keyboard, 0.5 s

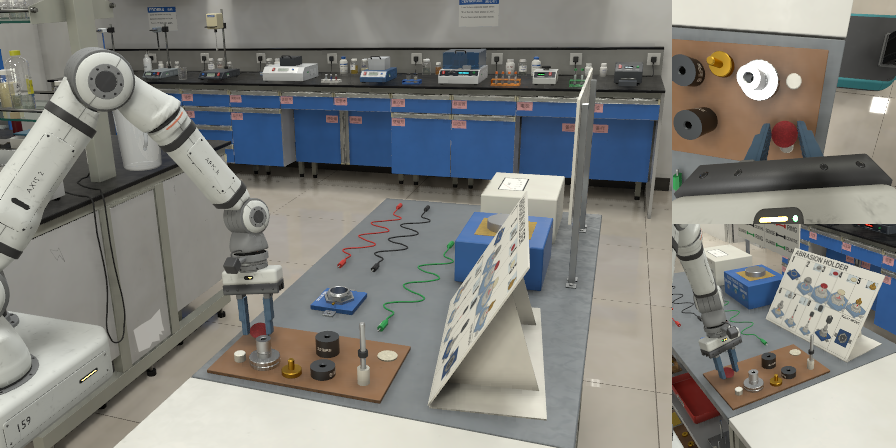R -177 633 1253, 5 98 -19, -98 9 17, 37. Base. Camera 677, -1 32 95, 100 4 0

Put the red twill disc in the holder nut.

> d35 r28 w40 k7 q26 l4 x2
